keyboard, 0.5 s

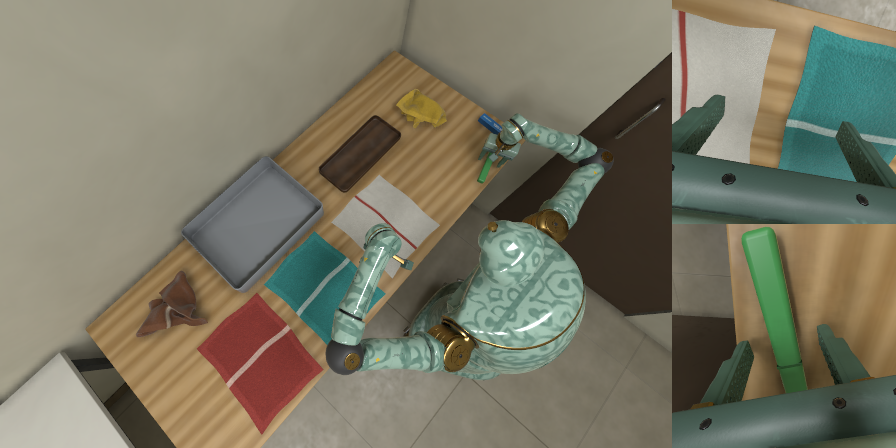R 570 1149 658, 0 100 0, -90 0 44, 64. L 100 1018 236, 0 100 0, -70 0 -72, 110. Base. Camera 1180, -2 94 33, 100 2 0

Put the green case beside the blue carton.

R> a1 f12 w1 e1
